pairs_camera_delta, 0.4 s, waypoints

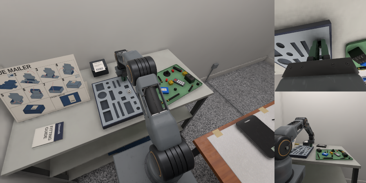R -98 -95 892, 0 64 77, 92 -30 25, 10. Base. Head -21 50. Camera 672, 0 -64 -77

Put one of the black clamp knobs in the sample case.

position x=+0 y=+0 z=+0 rotation rx=+0.0 ry=+0.5 rz=+0.3 grip=+21 | base forward=+0 left=+0 turn_left=-0.1
